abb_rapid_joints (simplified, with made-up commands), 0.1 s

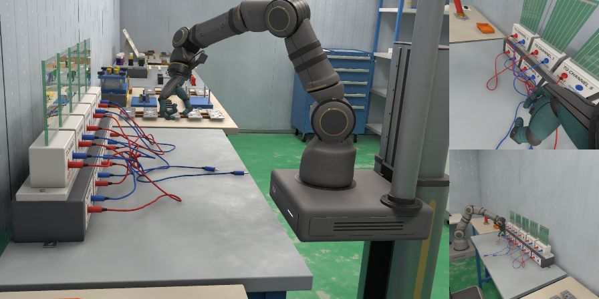R joints 16 22 -27 92 38 78 -66, 413 -167 164, -38 23 -90, 89 36 -28, 12, tips 14 22 91, 14 57 92, 5 37 62. Torso joints 538. Base. Camera 500 1141 439, -15 -95 -26, -99 15 5
MoveAbsJ [15.9,22.1,-27.5,91.8,38.0,78.0,-65.9], v10, fine, tool0;
g_MoveTo 12.3;
Set_thumb [14.4,21.8,90.8];
Set_index [14.3,56.6,91.6];
Set_middle [5.1,36.7,62.2];
Set_torso [537.5];
Set_base [0.0,0.0,0.0];

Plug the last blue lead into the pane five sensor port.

MoveAbsJ [27.1,33.8,-24.2,85.5,41.4,89.0,-89.2], v500, fine, tool0;
g_MoveTo 12.4;
Set_thumb [14.5,21.8,90.8];
Set_index [14.3,57.1,91.5];
Set_middle [5.1,36.8,61.7];
